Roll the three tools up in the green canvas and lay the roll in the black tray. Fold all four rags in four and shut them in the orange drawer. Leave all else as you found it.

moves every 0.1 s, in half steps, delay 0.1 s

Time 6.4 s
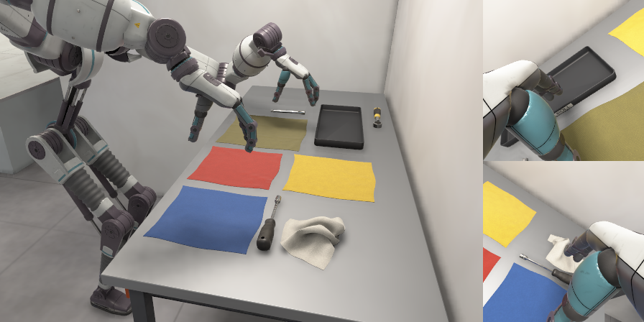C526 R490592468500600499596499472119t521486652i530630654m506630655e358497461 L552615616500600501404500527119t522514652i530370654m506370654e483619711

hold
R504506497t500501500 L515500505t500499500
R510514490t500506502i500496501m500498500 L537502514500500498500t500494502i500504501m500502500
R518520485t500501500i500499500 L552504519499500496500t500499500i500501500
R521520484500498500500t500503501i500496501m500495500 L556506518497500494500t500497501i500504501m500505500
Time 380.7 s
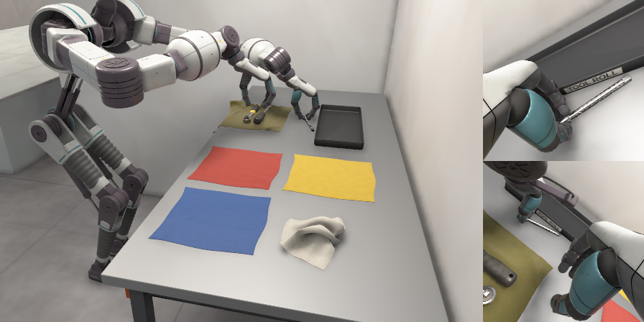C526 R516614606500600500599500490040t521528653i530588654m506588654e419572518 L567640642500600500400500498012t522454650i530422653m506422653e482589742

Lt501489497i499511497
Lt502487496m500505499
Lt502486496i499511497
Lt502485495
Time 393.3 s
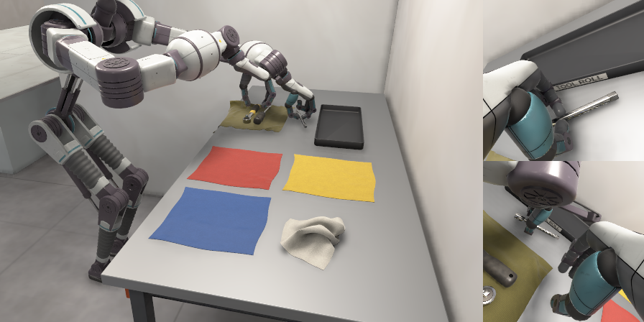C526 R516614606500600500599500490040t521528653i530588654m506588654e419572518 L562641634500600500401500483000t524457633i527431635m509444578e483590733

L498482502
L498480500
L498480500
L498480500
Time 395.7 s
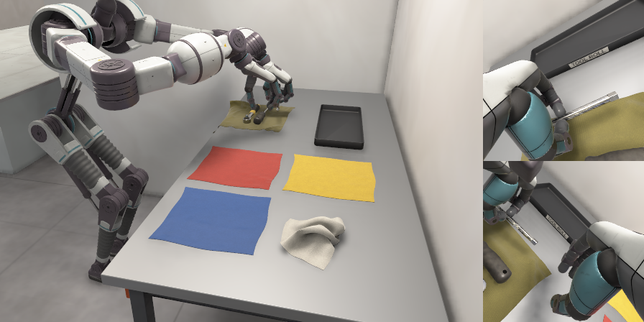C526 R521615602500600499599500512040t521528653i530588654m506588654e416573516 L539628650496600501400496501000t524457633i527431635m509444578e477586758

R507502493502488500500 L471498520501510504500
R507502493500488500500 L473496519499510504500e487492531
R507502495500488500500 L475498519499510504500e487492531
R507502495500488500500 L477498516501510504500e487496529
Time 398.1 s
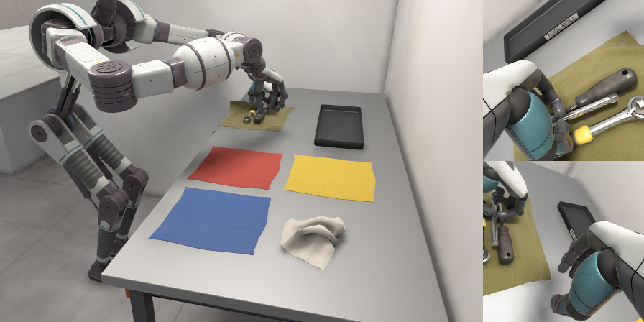C526 R527617598500600500583500556040t521528653i530588654m506588654e415574515 L523640660486599503404486523000t523458633i527430635m509444578e468588774

Li499496500m500501505
Lt501500500m500501507
Lt501499500m500499509
Lt501500500i500498500m500500508
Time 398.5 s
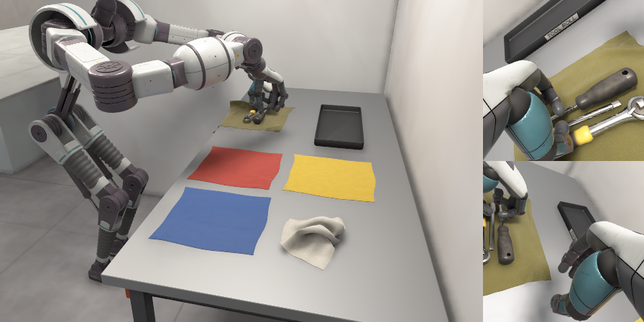C526 R527617598500600500583500556040t521528653i530588654m506588654e415574515 L523640660486599503404486523002t524458633i527427635m509445584e468588774

Lt500502500i500497500m500500507
Lt500502500
hold
Lt500501500
Lt500503500i499498500
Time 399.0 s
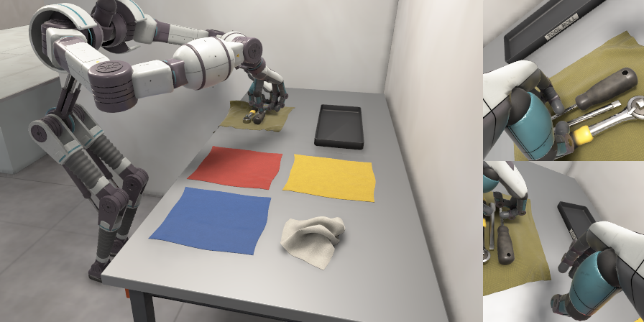C526 R527617598500600500583500556040t521528653i530588654m506588654e415574515 L523640660486599503404486523005t524460633i527424636m509445592e468588774

hold
Lt500502500m500500501
hold
L500496502500504498500i500499500
L501492504499510494500
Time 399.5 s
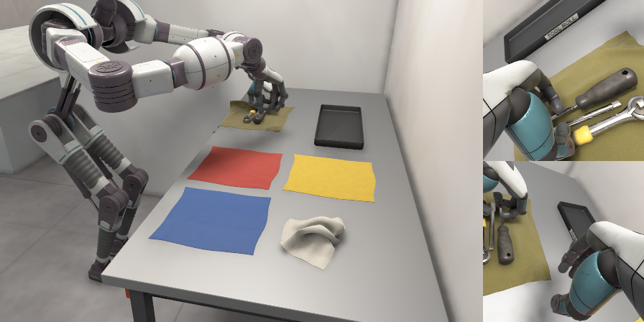C526 R527617598500600500583500556040t521528653i530588654m506588654e415574515 L523640660486599503404486523008t524462633i526422636m509445593e468588774

L505486505497514494500
L506482509497514494500t500501500
L510476512497514494500
L513472514497514494500i500499500
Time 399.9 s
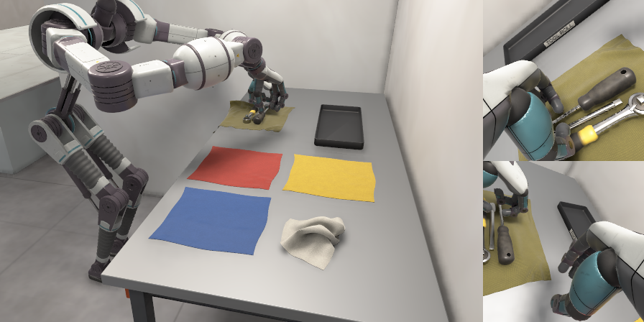C526 R527616598500600500583500556040t521528653i530588654m506588654e415574515 L524637661490599503406490531009t524463633i526421636m509445593e467587777

L515466514497514494500
L515462518497514494500
L516458519497514494500
L518456521497514494500t500501500
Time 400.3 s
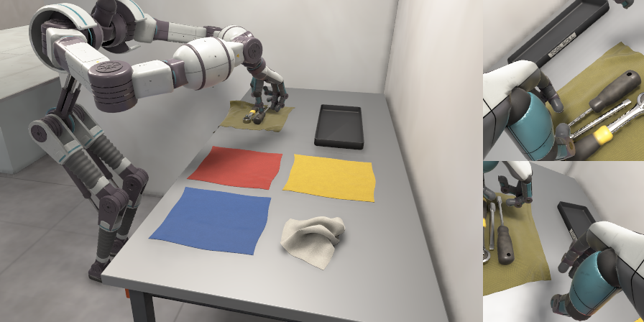C526 R527617598500600500583500556040t521528653i530588654m506588654e415574515 L527630664495600502409494541010t524463633i526420636m509445593e464584782

L520452523497514492500e489476520
L520454521497512494500e490472522
L513470514497508496500
hold
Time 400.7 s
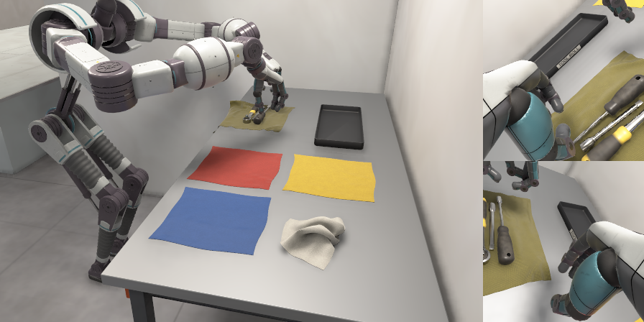C526 R527617598500600500583500556040t521528653i530588654m506588654e415574515 L531621668499600500413499550011t524464633i526420636m509445593e462580786

hold
L502500498
hold
R501500504 L500500502 B500499500
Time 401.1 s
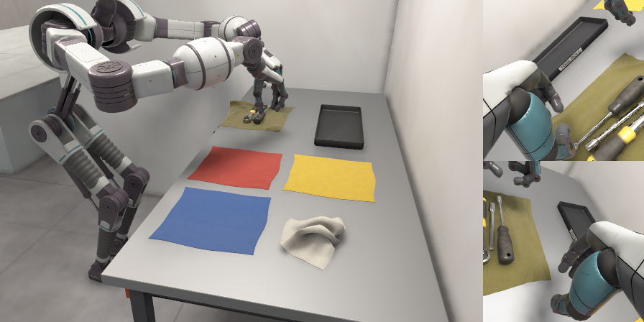C526 R527617598500600500583500556040t521528653i530588654m506588654e415574515 L532619669500600500414500551011t524464633i526420636m509445593e462579787

R499500508 L499500508 B501497500
R500502512 L498500513 B502495500
R499502514 L499500514 B502492500
R499502516 L499502518 B503490500
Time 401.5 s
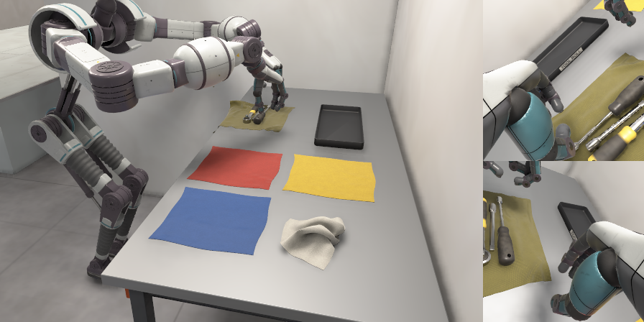C526 R527616599500600500583500556040t521528653i530588654m506588654e416574514 L531619669500600499414500551011t524464633i526420636m509445593e461579787

R498500521 L500500522 B503489500
R498500525 L498498525 B504488500
R500500531 L499500529 B504486500
R500500533 L500500533 B505485500
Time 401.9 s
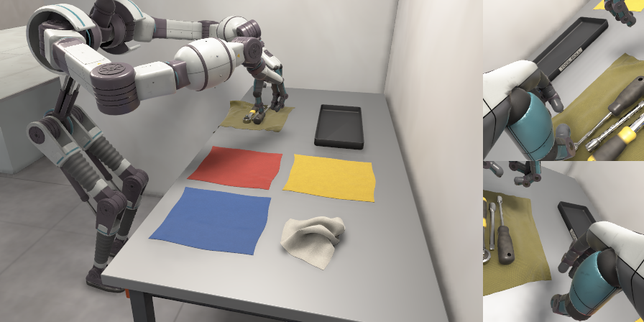C526 R526617598500600500583500556040t521528653i530588654m506588654e418575511 L531619669500600500414500551011t524464633i526420636m509445593e458578785

R498500531e514496512 L500500531 B505485500
R498500531e514490510 L498500531 B505484500
R498498533e514494512 L498500533 B504484500
R498502533 L498502533 B504485500
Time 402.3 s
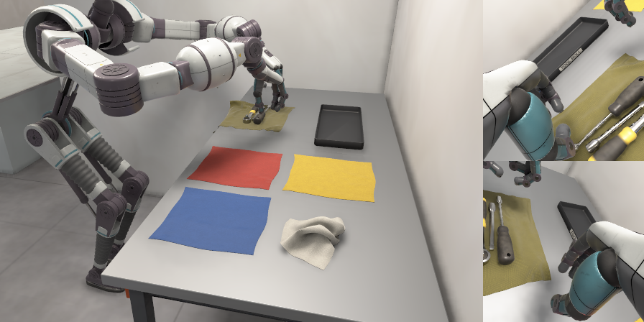C526 R527617598500600500583500556040t521528653i530588654m506588654e421574507 L532619669500600500414500551011t524464633i526420636m509445593e455577783

R500498531 L500498531 B504486500
R499502529 L499502529 B504486500
R498502525 L501500526 B504487500
R500500520 L500500522 B504489500
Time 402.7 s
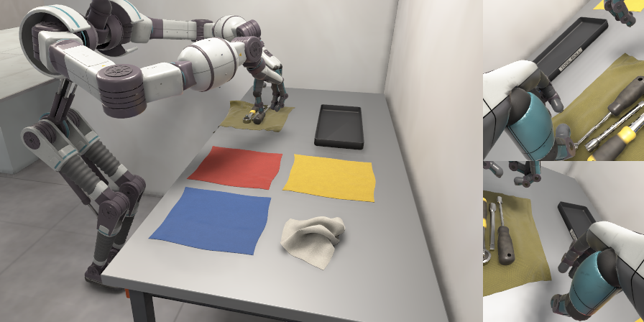C526 R527617598500600500583500556040t521528653i530588654m506588654e424574503 L531619669500600500414500551011t524464633i526420636m509445593e451576781

R499498518 L499500518 B503491500
R499500516 L499502514 B502493500
R498500511 L500500512 B501495500
R499500506
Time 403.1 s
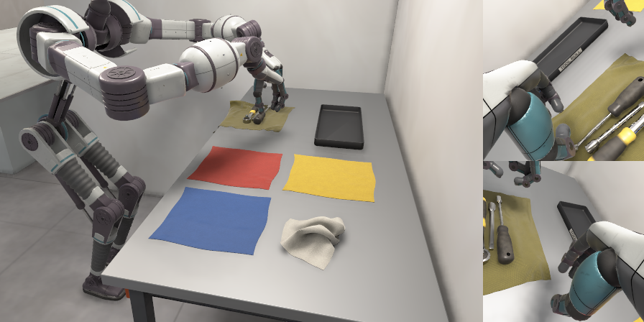C526 R527617598500600500583500556040t521528653i530588654m506588654e426575501 L532619669500600500414500551011t524464633i526420636m509445593e448575780

hold
hold
L500502502
hold
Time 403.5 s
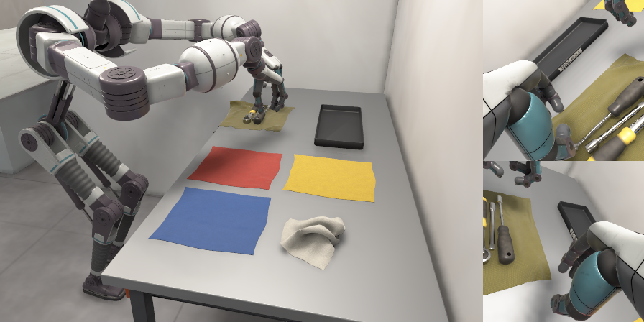C526 R527617598500600500583500556040t521528653i530588654m506588654e427575501 L531619669500600500414500551011t524464633i526420636m509445593e448575779

hold
hold
Lt500501501i499498502
Lt500509510i497488512
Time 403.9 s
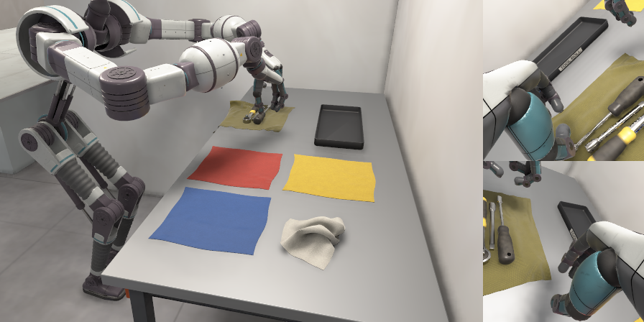C526 R527617598500600500583500556040t521528653i530588654m506588654e427575501 L531619669500600500414500551011t524464633i526420636m509445593e448575779

Lt501524519i496470519
Lt502536518i497460514
Lt499536509i499467504
Lt497524500i500485498
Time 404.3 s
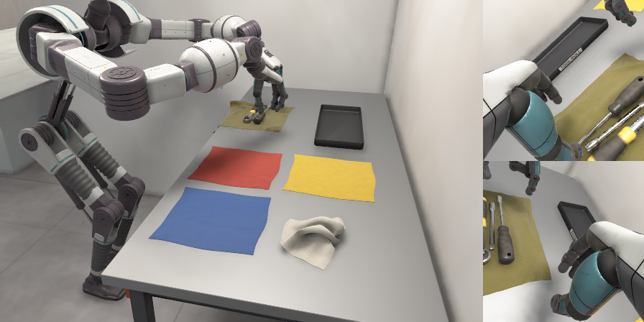C526 R527617598500600500583500556040t521528653i530588654m506588654e427575501 L531619669500600500414500551061t525495654i521381655m509445593e448575779

Lt496512498i500494498
Lt498506498
Lt499503499
hold
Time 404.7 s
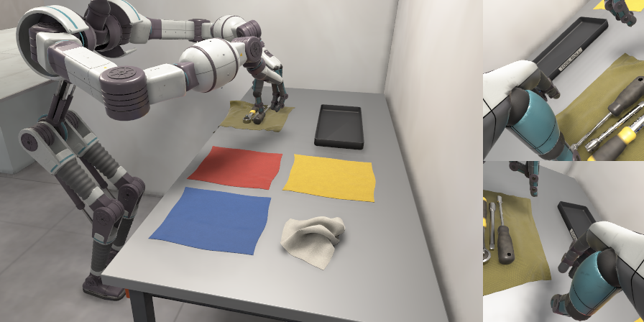C526 R527617598500600500583500556040t521528653i530588654m506588654e427575501 L531619669500600500414500551084t522514652i521374654m509445593e448575779

Rt500497501i499505501m500497499
Rt500486503i498517503m501482488
Rt500472502i495526502m502471468
Rt500468499i493533497m502474454
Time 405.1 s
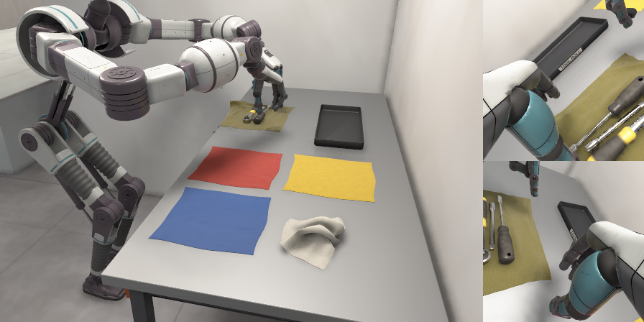C526 R527617598500600500583500556049t521519655i528600657m506576646e427575501 L531619669500600500414500551084t521514652i521373654m509445593e448575779

Rt500473496i494524495m502485459
Ri497514496m501495477
Rm500497490
Rt501498499m500500493
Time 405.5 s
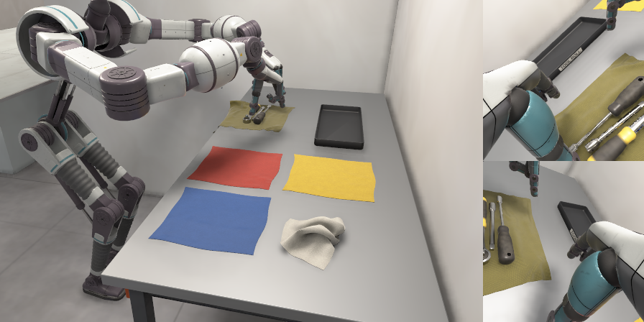C526 R527617598500600500583500556084t521487652i522629653m508554599e427575501 L531619669500600500414500551084t521514652i521373654m509445593e448575779

hold
hold
R503502506500496500500t500502501i500497501 L506502501500508500500t500497501i500499500
R506506509500490500500t500505502i500495502 L511504502500516500500t500495502i500502501
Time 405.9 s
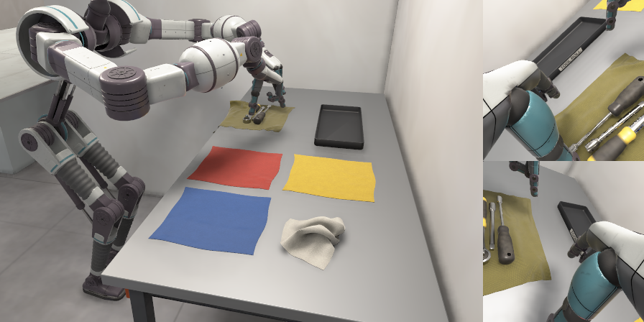C526 R527617598500600500583500556085t522487652i522630653m508554593e427575501 L532619669500600500414500552084t521514652i521373654m509445593e448575779

R506508511500488500500 L515506503500522500500
R508508511500488500500t500504501i500495501 L513506504500522500500t500496501i500501501
R506506511500490500500i500495501 L513506502500522500500t500496500i500502500
R506506511500490500500t500508502i500490502m500500497 L513504502500520500500t500496501i500505501m500500499
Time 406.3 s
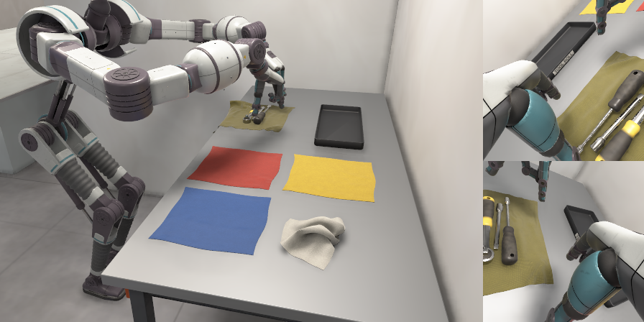C526 R528618601500600500578500563076t522492654i522623655m508554593e428576503 L534621669500600500423500564078t521509653i522376654m509445593e448576779

R506506511500488500500t500501500i500498500m501500500 L513504504500520500500t500501500i500502500m499500500
R506508513500488500500t500502499i500498499m500500501 L513506504500520500500t500498500i500504500
R508508511500488500500i500500499 L513506502500522500500i500503499
R508508511500490500500t500502499i500497499 L514506501500522500500t500497500i500504500
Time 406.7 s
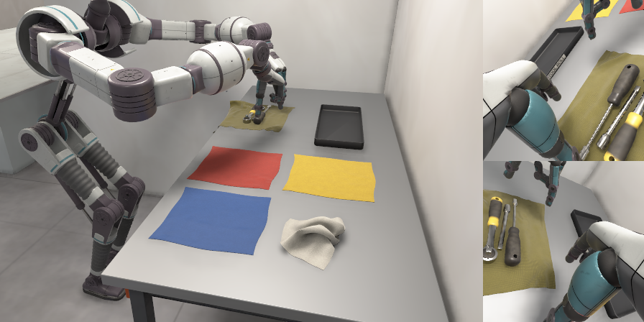C526 R529620603500600500573500569070t522496654i522617655m509554593e430577505 L537622670499600500434499575072t521506654i522381655m508445593e449577778

R506506511500490500500t500504500i500497500 L514504501500522500500t500497500i500504500
R506506511500488500500t500505500i500496500 L513506502500520500500t500495500i500505500
R506506511500488500500t499505500i499496500 L513506504500520500500t500493500i500505500
R506508511500488500500t499505500i499495500 L513506504500520500500t500498500i500504500m501500499
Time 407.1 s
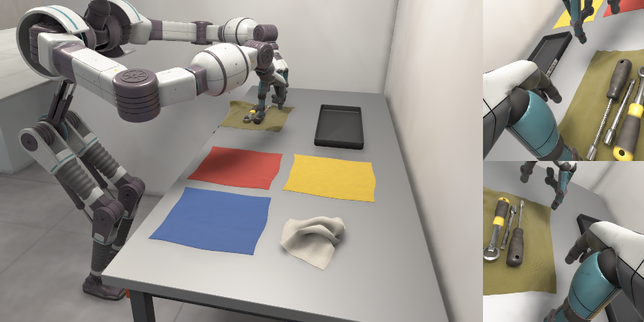C526 R531621605500600500567500575063t522500653i522613655m508554593e432578507 L539623670500600501446499584064t521501654i522387655m508445593e451578776

R506508511500490500500t500505500 L515506503500522500500t500490501i500512501m501501496e510500490
R508508511500490500500t500505500i500496500 L513506502500522500500t500500499i500503500m500501500
R506506513500488500500t500504500i500496500 L513504502500520500500t500498499i500502500
R506506513500488500500t500504500i500495500e513498514 L513506502500520500500t500498499i500500499m500500502
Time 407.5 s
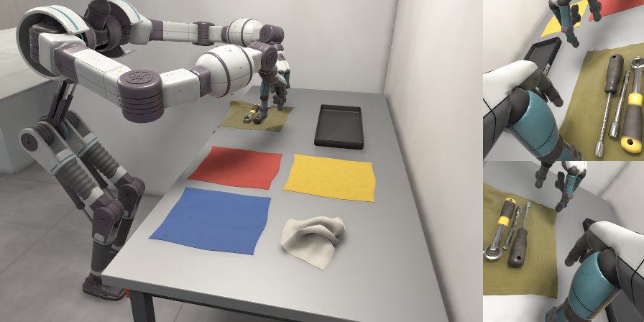C526 R532623608500600500561500580054t521506653i521608655m508555593e434580510 L542624671500600500460500592054t521495654i522395655m509446591e454578773

R506506511500488500500t500504500i500496500 L515506503502520500500i500503500
R506506511500490500500t500504500i500496500 L513506502502522500500t500495500i500504500
R506508511500490500500t500504500i500496500 L513504502500522500500t500495500i500504500
R506508511500488500500t500504500i500495500 L513506502500520500500t500494500i500505500
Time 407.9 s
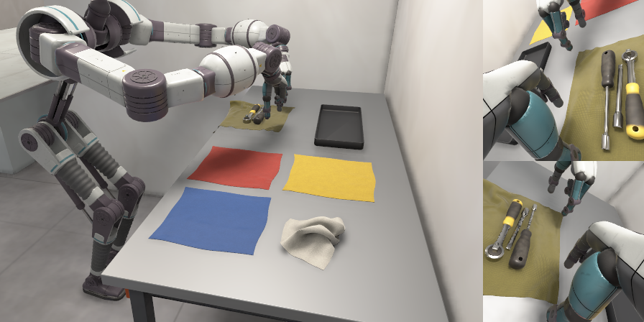C526 R533624610500600499554501584047t521511653i521603655m508555593e437580513 L545625672500600501475499597049t521491653i522397655m509446593e457580770

R508506511500488500500t500504500i500496500 L513506504500520500500t500495500
R508506511500488500500t500504500i500495500 L513506504502520500500t500495500i500505500
R506506513498488500500t500504500i500496500 L513506502502522500500t500496500
R506508511498490500500t500504500i500495500 L514506501502522500500t500496500i500505500
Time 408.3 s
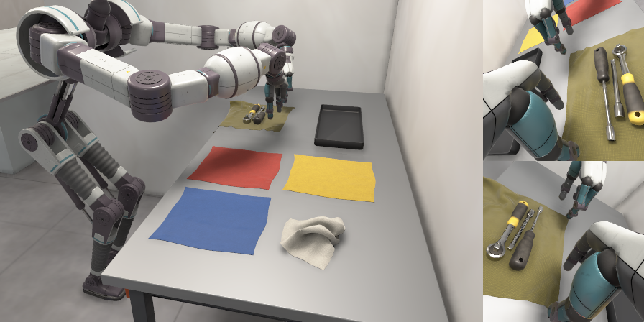C526 R535625612500600499546501589040t521516653i521597655m508554593e439581516 L547626672500600501489499599040t521485653i522403655m509446593e460582766

R506506511500490500500t500504500i500496500 L514506501500520500500t500496500i500504500
R508506511500488500500t500504500i501495500 L513504502500520500500t500495500i500505500
R506508511500488500500t500504500i501495500 L513504504502522500500t500496500i500504500e520498474
R506508513500490500500t500505500i500495500 L513506502502522502500t500495500i500504500e521494472
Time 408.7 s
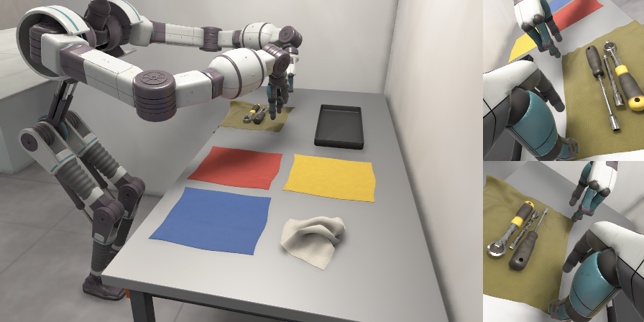C526 R536627615500600499539501592033t521520653i522592655m508554593e441582520 L550627673501600501505499600032t521480653i522408655m509446593e464583761

R506508511500490500500t500504500i500496500 L513506502502520502500t500496500i500504500
R506508511500488500500t500505500i500495500 L513508502500520500500t500495500i500505500
R506508511500488500500t500504500 L513506502500520500500t500496500
R506506511500490500500t500504500i500497500 L513506504502520500500t500496500i500503500
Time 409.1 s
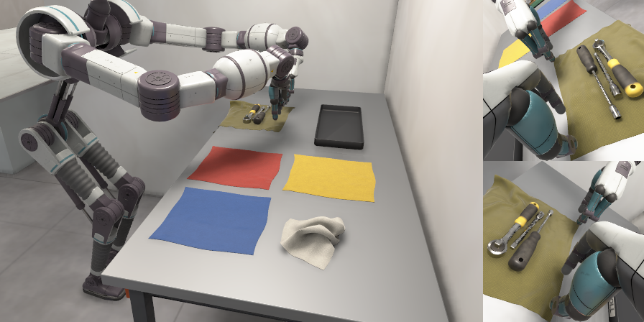C526 R537628617500600499531501595024t521526653i522587655m508554593e444583524 L553629673500600501520499598024t521474653i522414655m509446593e468583755

R505504507500494500500t500504500 L508502501502514500500t500496500
Rt500501500i500498500 Lt500496500i500501500
Rt500506499i501492499m500500498 Lt500495499i501506499m500500499
Rt500501500i500499500m501500500 Lt500499500i500501500m500499500
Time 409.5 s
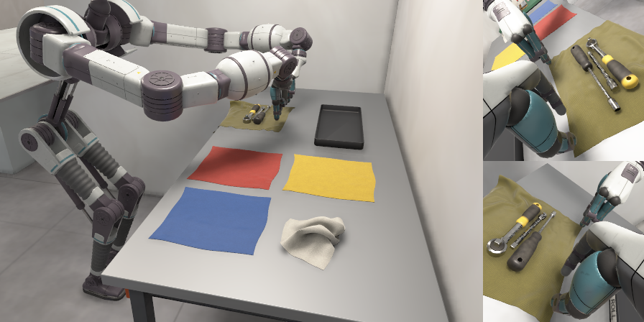C526 R538629618499600499527501596020t521529653i523584655m508554593e445584526 L554629673501600501528499596019t522470653i523416655m509446593e470583751

Rt500502500i500499500 L500502500t500499500i500499500
R501508496i500504500m500500501 L500510500m500500501
R501518492i500502500 L502520498
R500522490 L502524498
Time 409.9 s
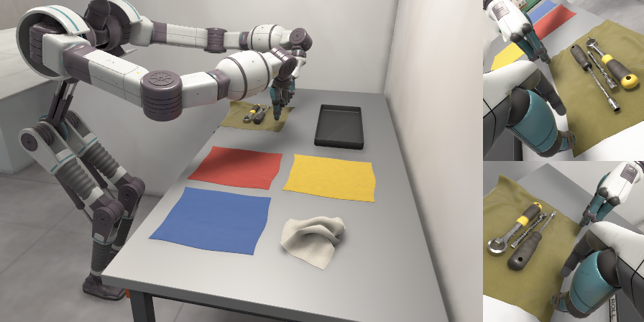C526 R538630618500600499528501596017t521531653i523583655m509554593e445584526 L554630673501600502528498596017t522468653i523416655m509446593e470583751

R500520490e499500496 L502522498
R501518492e497498494 L500520500
R501518494i500501500e498506498 L500520500
R501518496 L500518500
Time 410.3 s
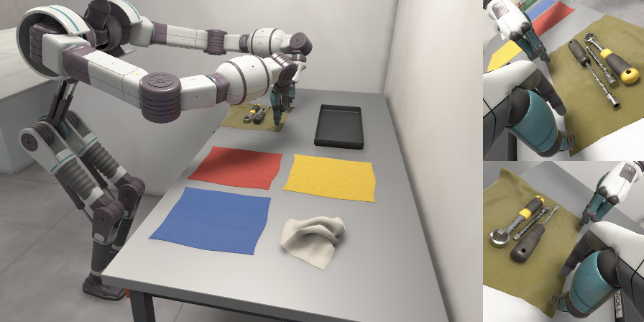C526 R538634616500600499528501596017t521532653i523584655m509554593e444585525 L554635673501600502528498596017t522468653i523416655m509446593e470585751

R502518498 L500518498
R500516500 L500516498
R498516500 L500514500
R498514500 L500512502
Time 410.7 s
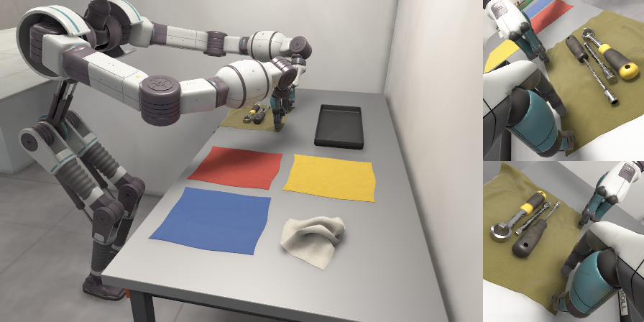C526 R538638615500600499528501596017t521532653i523585655m509554593e444588525 L554639673500600502528498596017t522468653i523416655m509446593e470587750

R500512500 L500512500
R500512500 L500512500
R500510500 L500512500
Ri499500500
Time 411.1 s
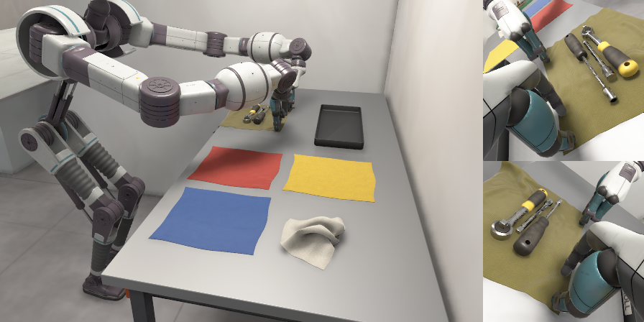C526 R538640615500600499528501596017t521532653i523584655m509554593e443589526 L554640673501600501528499596017t522468653i523417654m509446593e470588750

R502512500t500499500 Li500498500
hold
Li500497501
Rt501501500 Lt500499500i500498501
R502510500t501504500i500498500 L500512500t500497499i500500501
R502510502t501510498i501491498m500500497 L500512498t501490498i501507498m500500497
R503510504t502518496i503483496m500499496 L500512498t501482496i502515496m500501496
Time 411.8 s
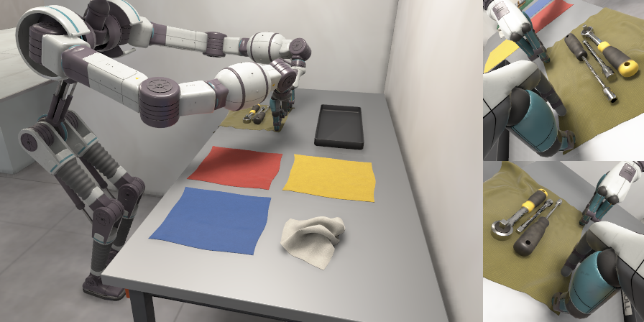C526 R538640616500600499528501596017t521532653i523584654m509554593e443589526 L554640673501600501527499596015t522467653i523417654m509446593e470588750

Rt502521494i503479494m500500496 L500512498t502480494i503519494m500501496
R502508502498500500500m500500496 L500510500t501485495i503517495m500500496
R502506502t501509497i502490497m500500496 L500506498t501490497i502511497m500500496
R500504502t500506499i501493499m500500496 Lm500500496
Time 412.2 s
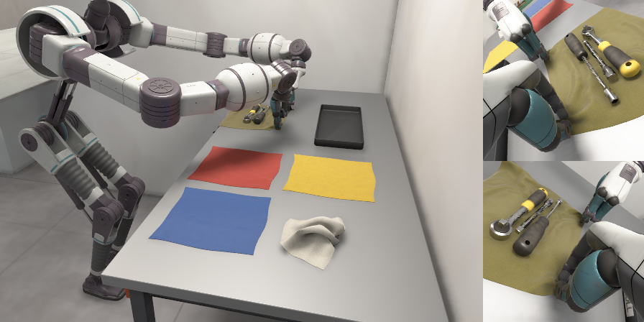C526 R538641616500600499528501596000t523550649i525568651m509554588e444589526 L554641672501600501528499596000t523450649i525430651m509447588e470588750

R502504502t500505499i501494499m500500496 L500506498t501491497m500500496
R503504504t500505499m500500496 L499506496t500491497i501510497m500500496
R503506504t500503500i500497500m500500496 Lt500492498i501508498m500500496
Rt500501501i500500501 L499506496m500499497e500494502
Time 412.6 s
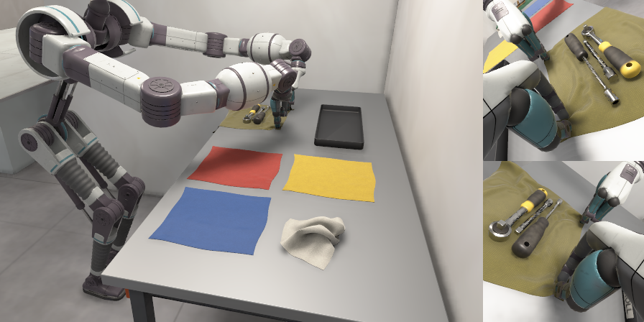C526 R539640617500600498528502596000t522549650i525567652m509554583e444589527 L554641671501600501528499596000t523451649i525431651m509446583e470588750

R502506502t500502500i500499500m500501498 L499508496t501489497i502510497m500499498
R503506504t500502500i500500501m500502498 L499508494m500498498
R503508506t500503500i500498500m500501499 L499508494t501487496i502511496
R504508509t501511497i501491497m500500501 L498508490t501485495i502513495
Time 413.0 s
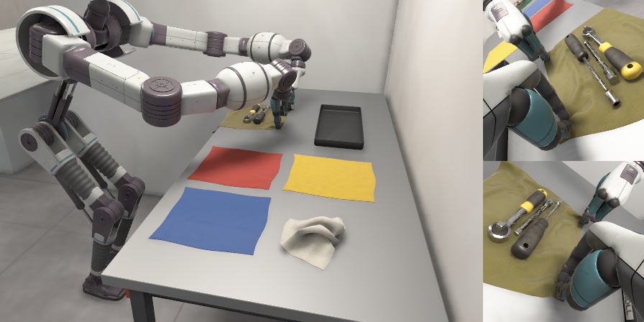C526 R539640618500600498528502596000t522548651i525567653m509555579e444589528 L554641671501600501528498596000t523451650i525432652m509445579e470587750

R506508513t502518494i502485494 L497508486i502514495
R506508511i503485494m500500501 L498508488t501485495
Rt502515494m500500499 Lt501484494
Rt503516494i503486494 Li502515494
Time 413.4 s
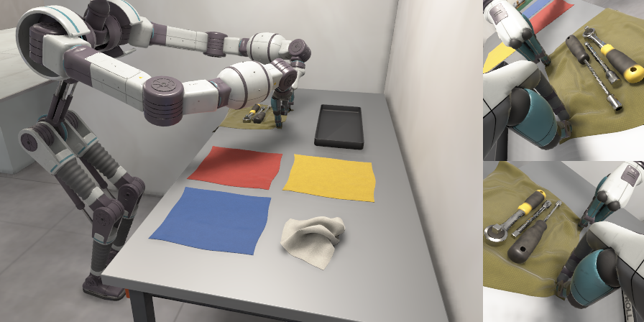C526 R539640620500600498528502596000t521552651i525564652m509555580e445589529 L553641669501600502528498596000t523451651i525432652m509444579e470588749

Lt501483494
hold
hold
hold
hold
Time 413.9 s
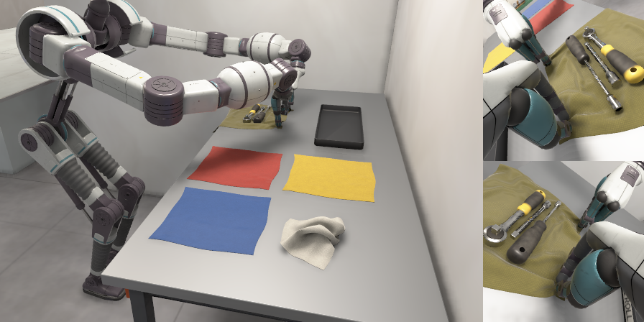C526 R539640620500600498528502596000t521551651i527564653m509555579e445589529 L553641669501600501528498596000t522451651i525432653m509444579e470588749

hold
hold
hold
R502504498500500500500 L504506497
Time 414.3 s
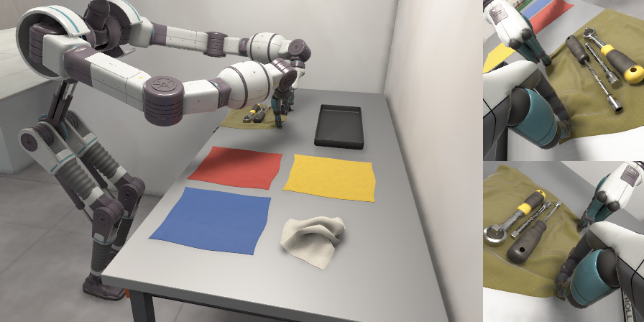C526 R539640620500600498528502596000t521551651i527564653m509555579e445589529 L553641669501600501528498596000t522451651i525432653m509444579e470588749

R504500497500500498500 L506502497498500498500
R506496497501500496500 L508498497497500496500
R508494497i501485493 L508496497497500496500
R508494499501500496500 L506494497497500496500t502483494i503516494
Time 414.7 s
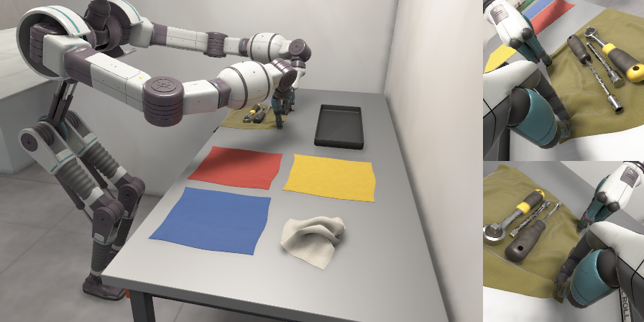C526 R540640619502600499528501596000t521552651i527565653m509555579e445589529 L554640668502600500528499596000t522451651i525431653m509444579e470588749

R506494499 L506494499
R508498499 L508498499500500498500
R509498496500500498500 L512500498500500498500t502482493i503517493
R514500497t501495502i498506502m500499514e503492504 L513500496500500498500
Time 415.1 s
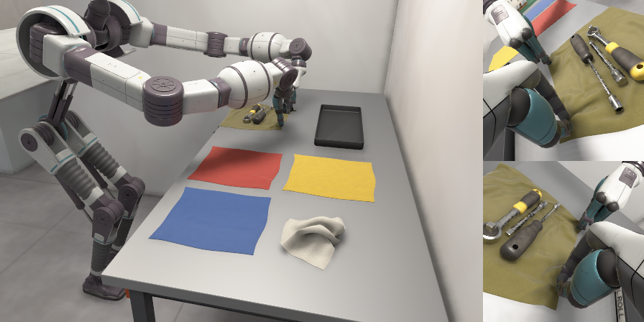C526 R542639619503600499528500596000t521551651i526565653m509555579e445589529 L555639668504600499528500596000t523450651i525431653m509444579e470588749

R515500495499500496500t501499502i499503502 L515498495499500496500
R515500495i499502502 L515498493t501482493i502518493
R515500495500500498500t501502501i500498501 L517500495
R519500494500500498500t500504500i500496500 L519500494500500498500
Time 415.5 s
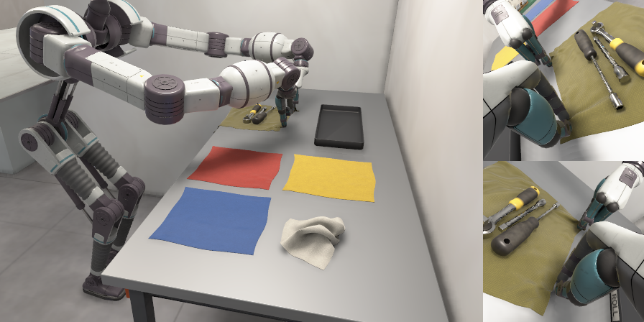C526 R545639618505600499528500596000t521549653i525568655m509554593e446588530 L559639667505600499528500596000t522450651i525431653m509444579e472588747

R519500494t500504500i500495499 L519500494
R513502496500500498500t500506500i501494499 L514502497500500498500
Rt501507498i501493498 L506500499
Rt502509497i502490497m500500497
